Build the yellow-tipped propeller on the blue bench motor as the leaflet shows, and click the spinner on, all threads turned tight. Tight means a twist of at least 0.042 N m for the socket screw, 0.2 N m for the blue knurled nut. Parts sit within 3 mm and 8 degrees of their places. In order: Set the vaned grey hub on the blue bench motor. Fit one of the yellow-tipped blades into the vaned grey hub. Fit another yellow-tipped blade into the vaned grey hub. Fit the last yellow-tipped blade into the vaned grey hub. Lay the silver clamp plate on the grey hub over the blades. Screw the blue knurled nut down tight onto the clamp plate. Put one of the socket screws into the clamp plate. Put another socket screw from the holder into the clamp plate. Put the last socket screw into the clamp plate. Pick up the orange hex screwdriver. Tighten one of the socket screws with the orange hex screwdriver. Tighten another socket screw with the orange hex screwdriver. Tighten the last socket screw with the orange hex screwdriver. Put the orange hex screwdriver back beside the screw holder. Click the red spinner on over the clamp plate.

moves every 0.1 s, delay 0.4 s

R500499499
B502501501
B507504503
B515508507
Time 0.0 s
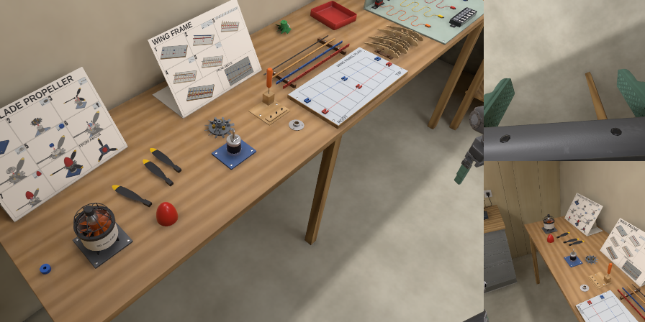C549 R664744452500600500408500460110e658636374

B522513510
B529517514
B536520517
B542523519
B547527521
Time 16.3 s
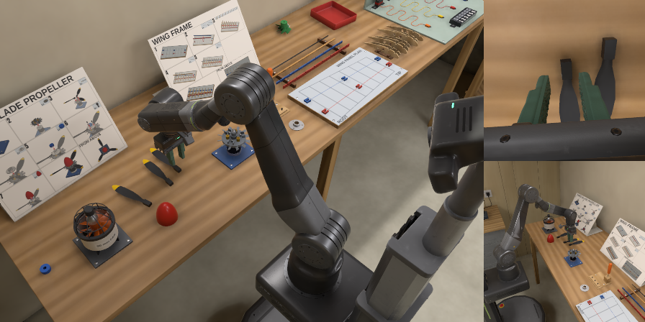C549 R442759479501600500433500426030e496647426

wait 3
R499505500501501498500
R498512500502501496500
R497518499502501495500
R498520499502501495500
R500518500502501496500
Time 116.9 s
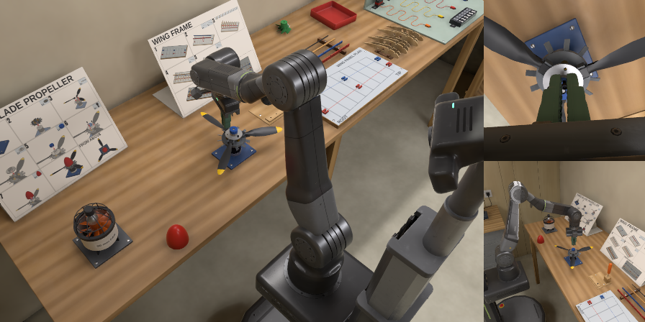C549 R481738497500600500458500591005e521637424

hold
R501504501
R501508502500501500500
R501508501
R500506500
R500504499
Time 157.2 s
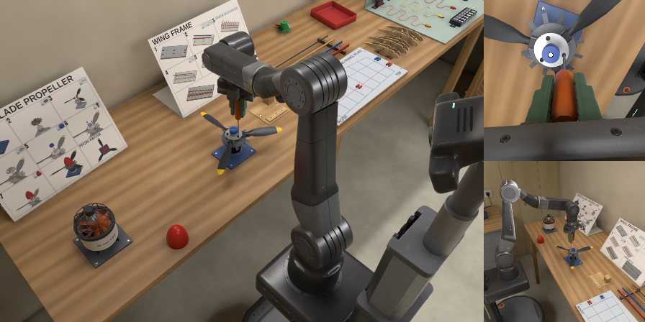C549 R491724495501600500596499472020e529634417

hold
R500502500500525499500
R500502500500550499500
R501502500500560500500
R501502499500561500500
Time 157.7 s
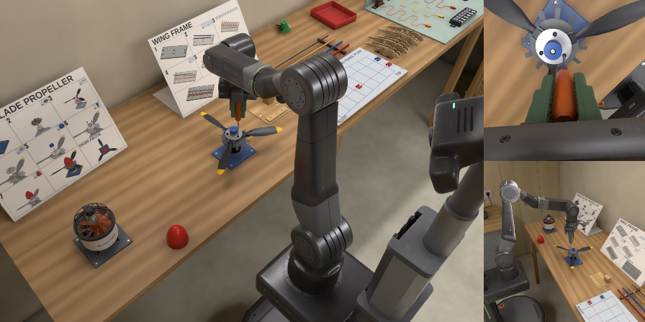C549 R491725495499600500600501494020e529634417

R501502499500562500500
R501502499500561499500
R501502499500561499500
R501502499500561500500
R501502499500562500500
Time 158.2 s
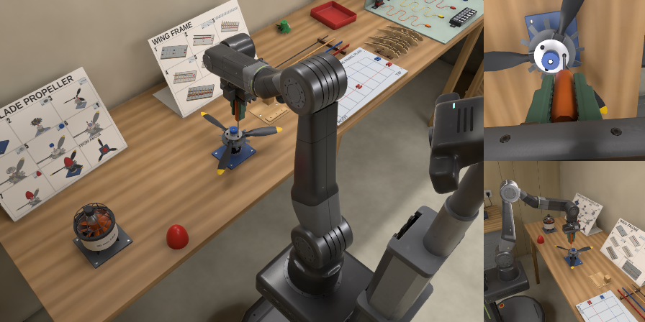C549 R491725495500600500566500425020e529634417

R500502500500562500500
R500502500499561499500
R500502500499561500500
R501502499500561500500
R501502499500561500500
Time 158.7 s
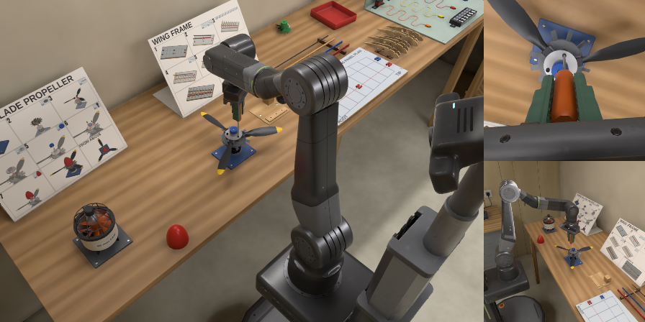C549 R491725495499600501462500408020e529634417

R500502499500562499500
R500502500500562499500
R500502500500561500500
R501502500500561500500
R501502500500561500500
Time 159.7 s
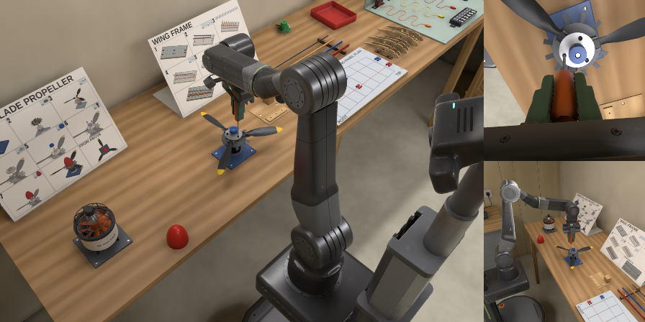C549 R491725495500600500450500586020e529634417

R501498499501537500500
R501495499500511500500
R500495499500478500500
R500498500500453500500
R500499499500442500500
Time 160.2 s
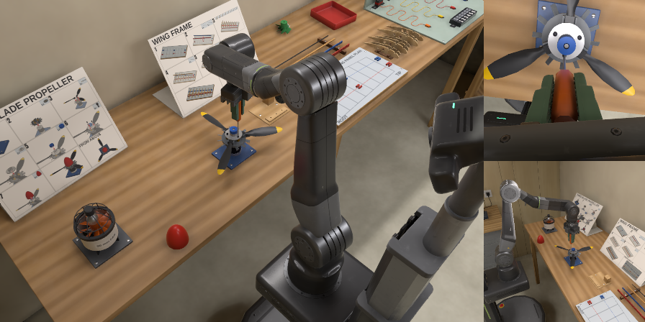C549 R491725495500600500559500581020e529634417

R500499499500441500500
R501499499500440500500
R501500499500440500500
R501500499500440500500
R500499499500440500500
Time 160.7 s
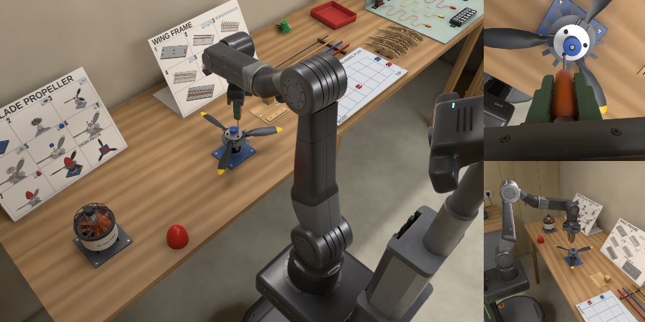C549 R491724495500600500500500600020e529634417

R500499499500440500500
R501499499500440500500
R501500499500440500500
R501500499500440500500
R500500499500440500500
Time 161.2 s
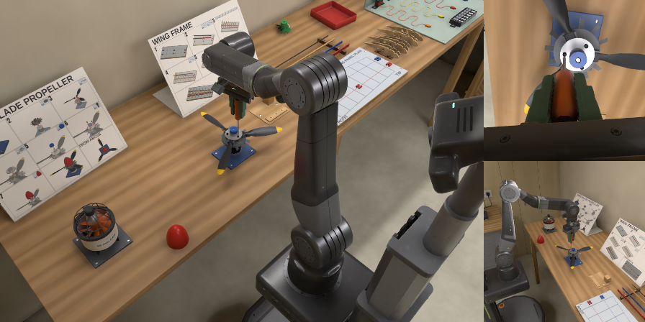C549 R491724495500600500416500555020e529634417

R501499500500440500500
R501499500500440500500
R501499499500440500500
R500500499500440500500
R500499499500440500500
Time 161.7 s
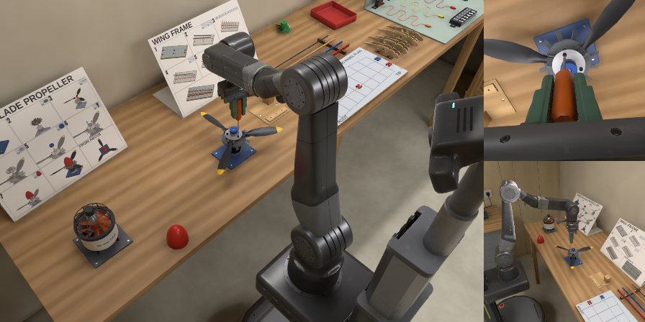C549 R491724495500600500420500440020e529634417

R500499500500439500500
R500499500500439500500
R500500500500440500500
R500500499501440500500
R500499499501440501500
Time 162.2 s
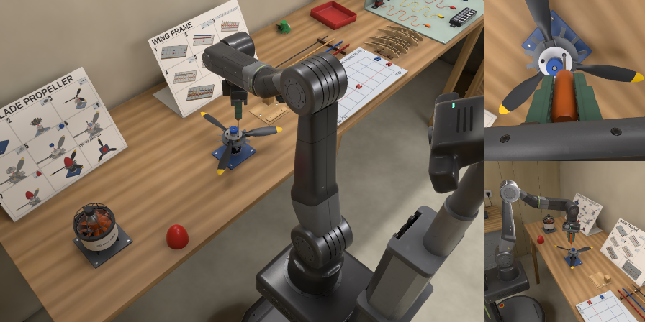C549 R491724495500600500518500402020e529634417

R501499499500444500500
R501503499500465500500
R500506499500487500500
hold
hold
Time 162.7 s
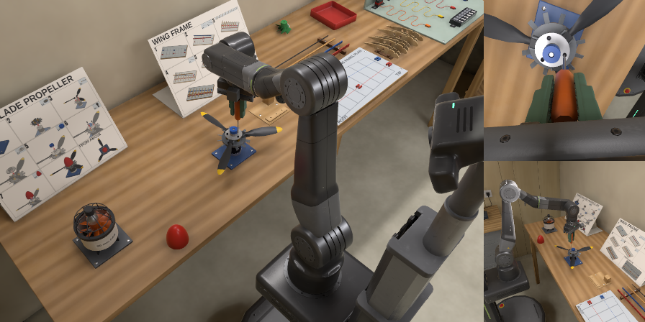C549 R491724495500600501596500473020e529634417

R501502500500525500500
R501502500500550500500
R501502500500560500500
R501502500500561500500
R501502499500561500500
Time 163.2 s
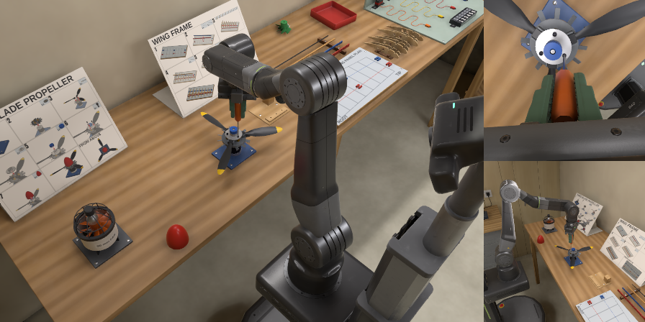C549 R491725495500600500600500494020e529634417

R501502499500561499500
R500502499500561499500
R501502500500561500500
R501502500500561500500
R501502500500562500500
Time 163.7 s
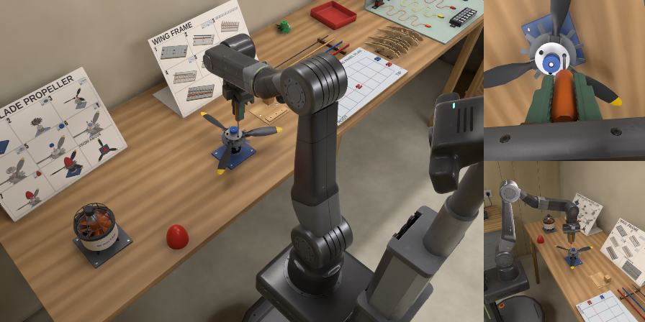C549 R491725495499600500538500407020e529634417

R500502500500562499500
R500502499500561499500
R501502499500561500500
R501502499500561500500
R501502500500561500500
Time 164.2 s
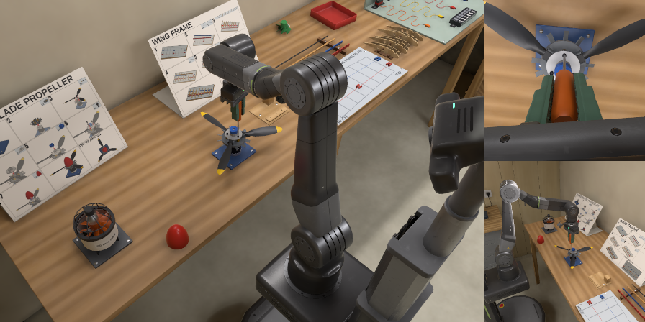C549 R491725495500600500434500425020e529634417

R500502500500561499500
R500502500500562500500
R501502500500562500500
R501502500500561500500
R500502500500561500500
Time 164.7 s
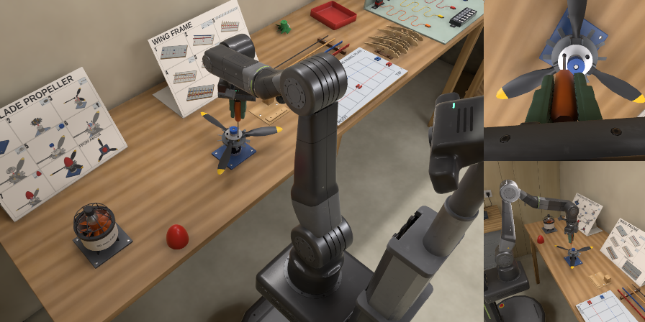C549 R491725495500600500403500526020e529634417

R500502500500561499500
R501502500500561500500
R501502500500562500500
R501501500500558500500
R500498499500537499500
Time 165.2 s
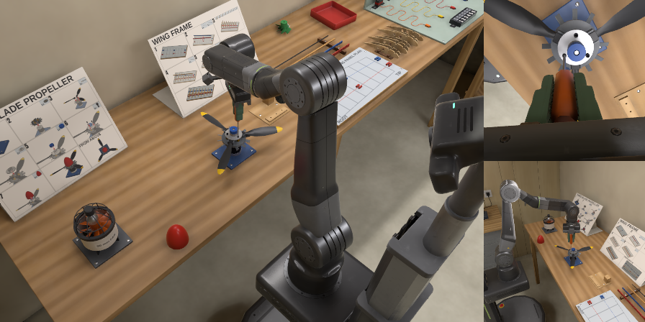C549 R491725495500600500481500598020e529634417

R500495499501510499500
R501495499501478500500
R501498499500453500500
R500499499500442500500
R500499499500441500500
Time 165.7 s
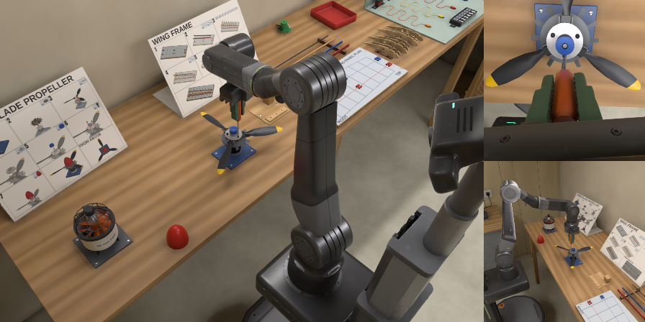C549 R491725495500600500562500578020e529634417

R501499499500440500500
R501500499499440500500
R500500499499440500500
R500500499500440500500
R501499499500440500500
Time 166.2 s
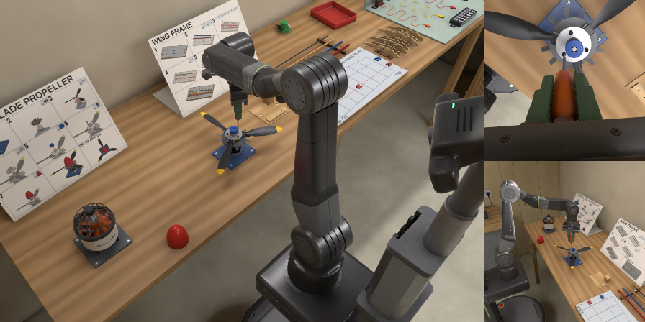C549 R491724495500600501479499598020e529634417

R501499499500440500500
R501499500500440500500
R500500499500440500500
R500500499500440500500
R501499499500440500500
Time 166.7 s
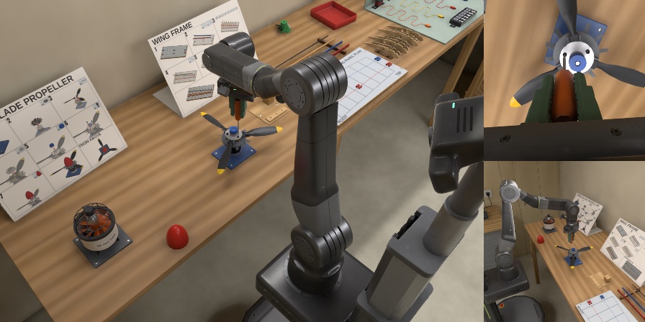C549 R491724495500600500403500524020e529634417

R501499500500440500500
R501499500500440500500
R500500499500440500500
R500499499500440500500
R500499499500440500500
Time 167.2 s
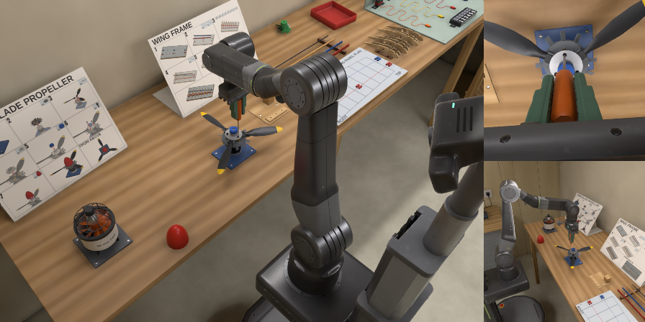C549 R491724495500600500435500424020e529634417

R501499500500439500500
R500500500500439500500
R500500500500440501500
R500499499500440501500
R501499499500444500500
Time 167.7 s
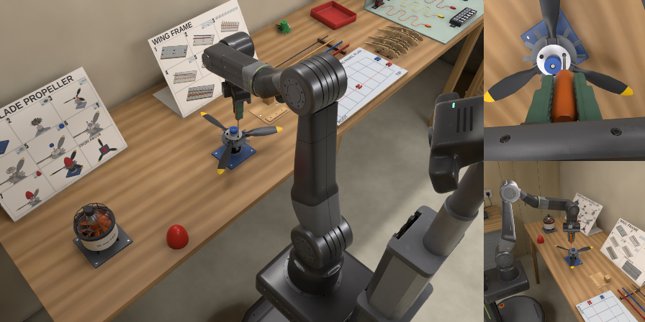C549 R491724495501600500540500408020e529634417

R500503499500465500500
R500506499500487500500
hold
hold
R501502499500525500500
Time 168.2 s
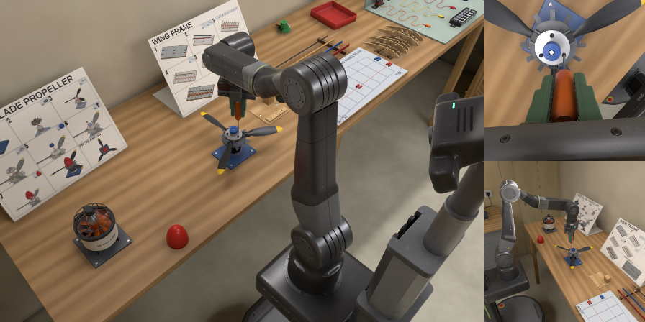C549 R491724495500600500598500482020e529634417

R501502499500550500500
R501502499500560500500
R501502500500561500500
R501502500500561500500
R500502500500561499500
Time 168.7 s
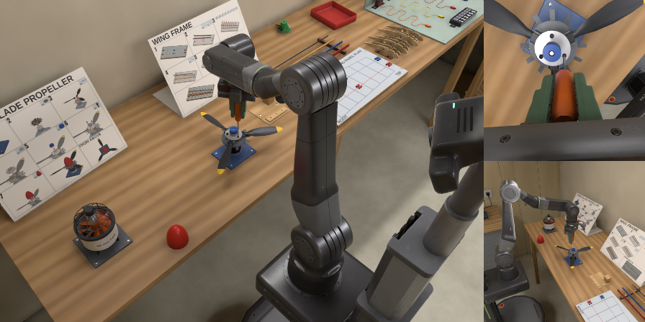C549 R491725495500600500598500481020e529634417

R500502499500561499500
R501502499500561500500
R501502499500562500500
R501502500500562500500
R500502500500561500500
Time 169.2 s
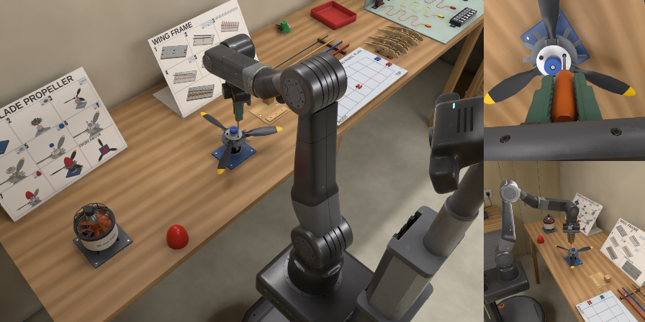C549 R491726495500600500517500401020e529634417

R500502500500561500500
R500502500500561500500
R500502500500561500500
R500502500500562500500
R500502500500562500500
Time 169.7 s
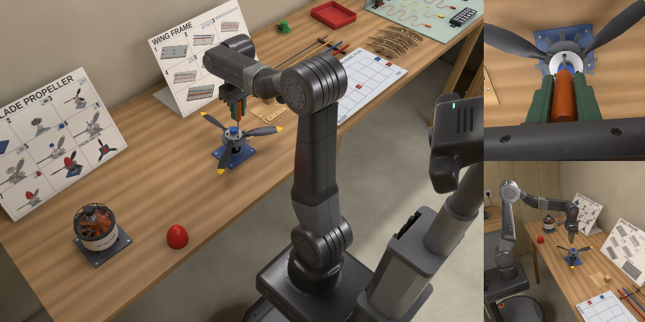C549 R491726495500600500419500441020e529634417

R501502500500561500500
R501502500500561500500
R500502500500561500500
R500502500500561499500
R500502500500562499500
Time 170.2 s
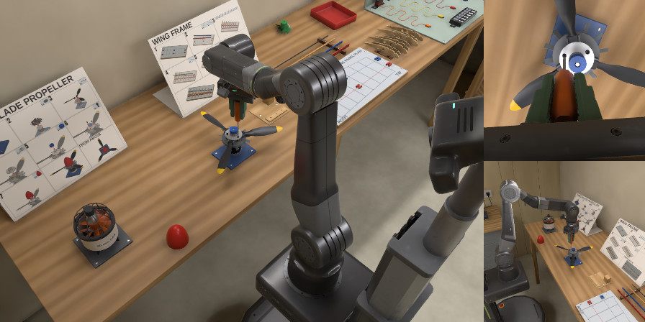C549 R491726495500600500412500547020e529634417

R501502500500562500500
R501502500501561500500
R501501499500557500500
R501498500500537499500
R501495500500511499500
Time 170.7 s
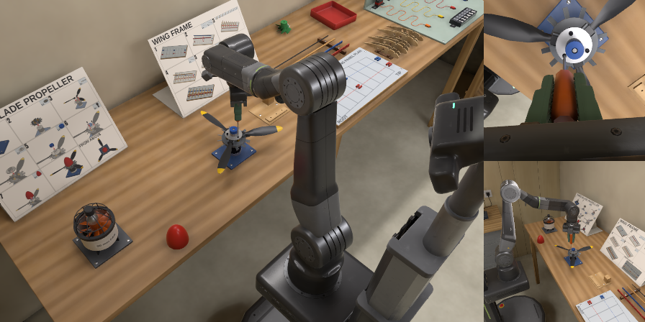C549 R491726495500600500503500600020e528634417

R501495499500479500500
R501495499501454500500
R500498499501443500500
R500500499500441500500
R500500499500441500500
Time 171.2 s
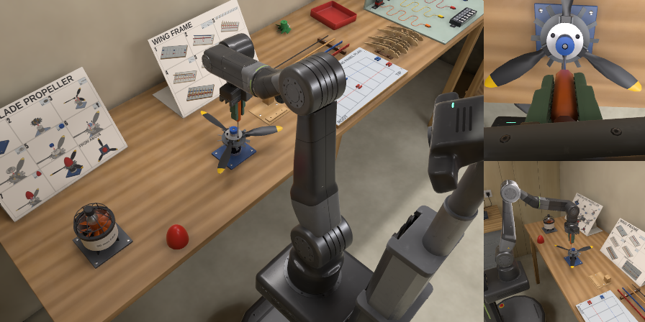C549 R491725495500600499559500581020e529634417

R501499498500441500500
R501499498500440500500
R501500499500440500500
R500500500500441500500
R500500499500445500500
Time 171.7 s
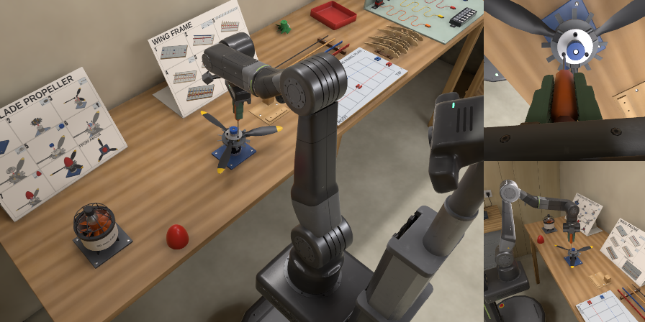C549 R491724495500600500459500591020e529634417

R501502499500465499500
R501505499500487499500
R500504499500498500500
R500504499
hold
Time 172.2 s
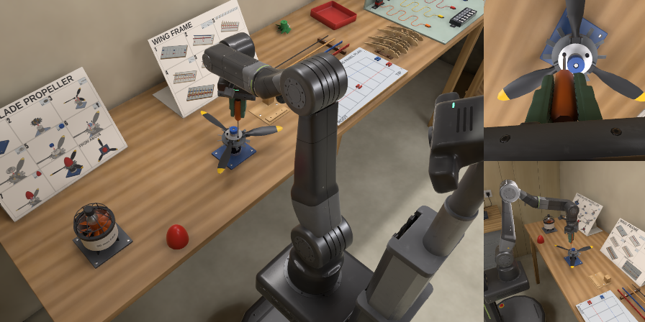C549 R491725495500600500401500511020e529634417

R500504500499502500500
R500504500499513500500
R500504499500525500500
R500504499500531500500
R500504499500530500500
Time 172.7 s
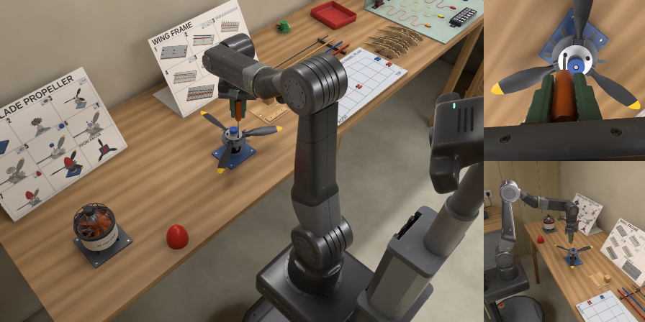C549 R491725495500600500400500506020e529634417

R500504499500519500500
R500504499
hold
hold
R500504500499512500500
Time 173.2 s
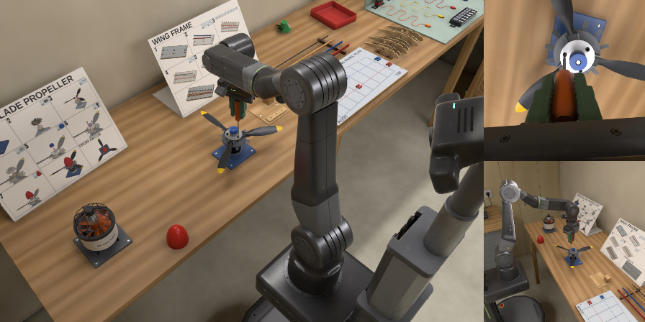C549 R491725495500600500412500547020e529634417

R500504500499523500500
R500504499500527500500
R500504499500528500500
R500504499500528500500
R500504499500528500500
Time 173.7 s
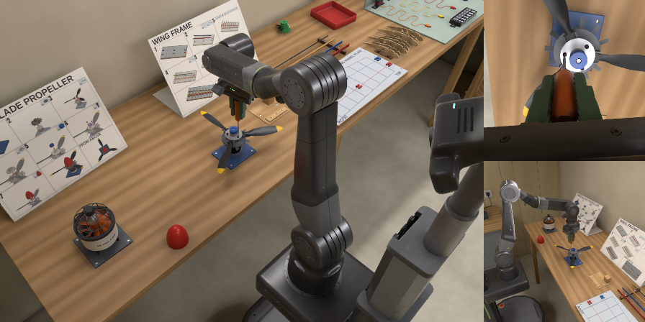C549 R491725495501600500419500558020e529634417

R500504499500527500500
R500504499500527501500
R500504499499528501500
R500504499499528500500
R501502500500528499500
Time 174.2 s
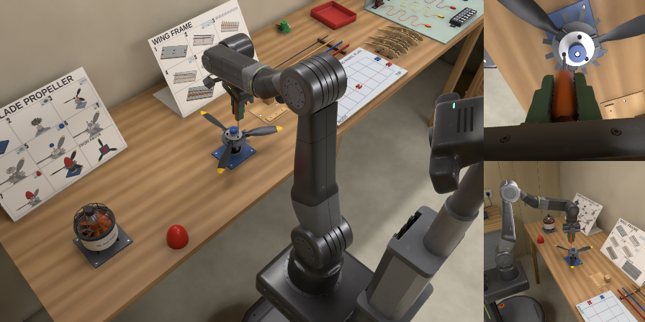C549 R491725495501600501456500590020e529634417

R501502499500528500500
R501502499500528500500
R501502500500527499500
R500502500500521499500
R501502500500514500500
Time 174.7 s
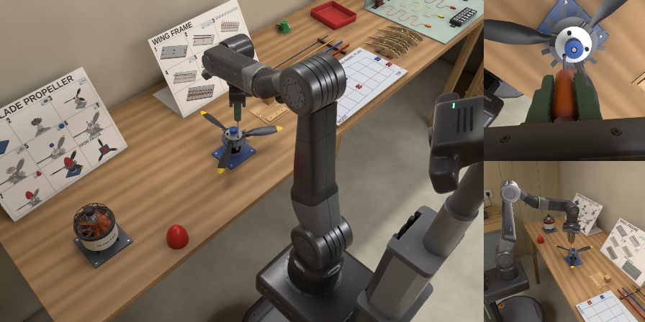C549 R491726495500600500504500600020e528634417

R501502499500511500500
R501502499500510500500
R500502500500510499500
R500500500500498500500
hold
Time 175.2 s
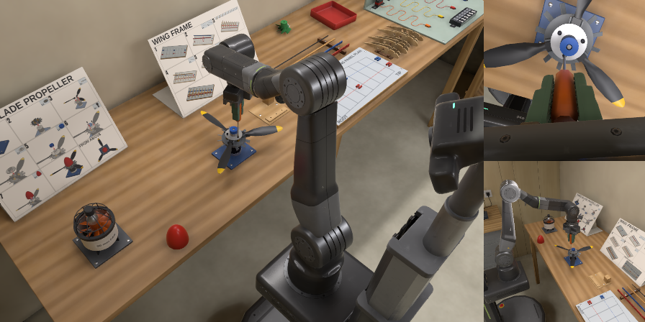C549 R491726495500600500538500592020e529634417

hold
hold
hold
R500495499500499500500
R500491499500496500500
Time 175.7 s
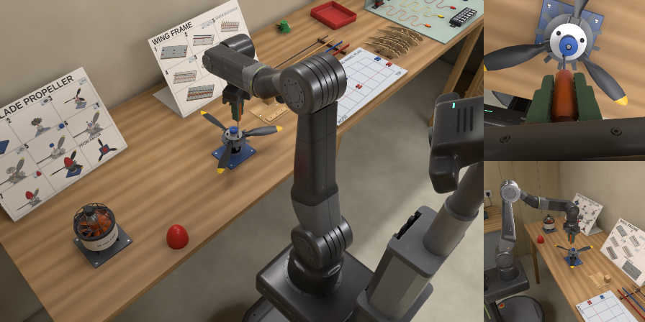C549 R491726495500600500541500591020e529634417

R501491499500485500500
R501492499500473500500
R500491500500460500500
R500489500500451500500
R500491499500447500500
R499494499500446500500
R497497500500446500500
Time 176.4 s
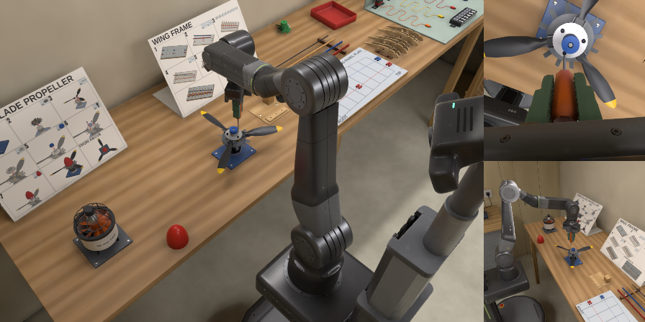C549 R491722495500600500520500598020e529634416

R496498501500446500500
R495499501500446500500
R495500501500446500500
R496500501500446500500
R496499501500446500500
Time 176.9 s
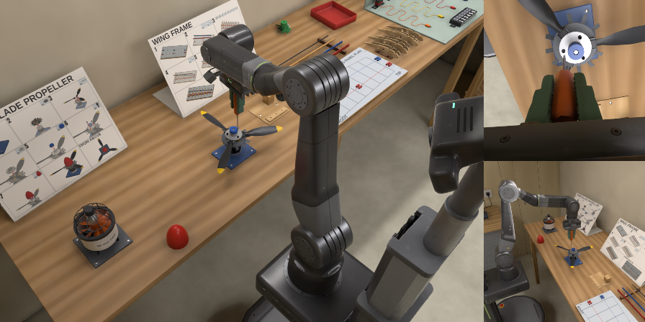C549 R490719495500600500432500573020e529633416

R496499500500446501500
R496499500500446501500
R496499501501446500500
R496499501501446500500
R496500500500446500500
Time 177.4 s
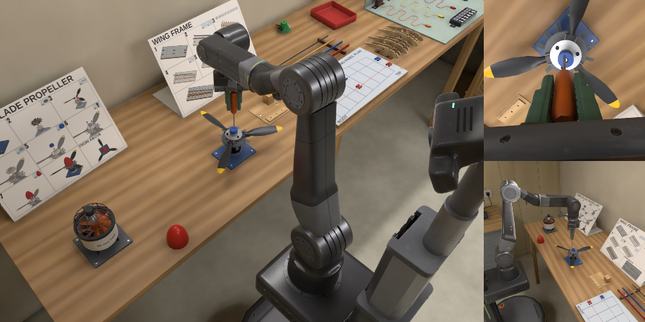C549 R487719496500600500402500482020e528634417

R496500500500446500500
R496500501501446500500
R496499501501446500500
R496499500500446500500
R496500500500446500500
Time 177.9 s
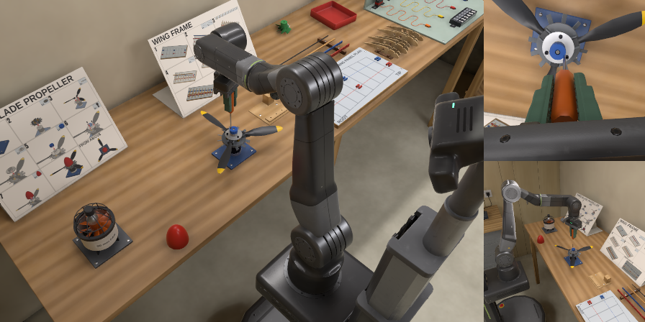C549 R485718497500600500462500407020e527634418

R497501500500446500500
R499503500501446500500
R500505500501446500500
R500506499500446500500
R500505499500448500500
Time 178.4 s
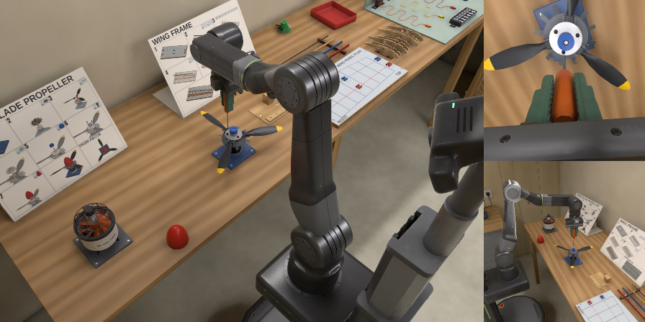C549 R483719497500600500558500418020e525635419

R501505499500452500500
R501504499500464500500
R501502499500476500500
R501501499500488500500
hold
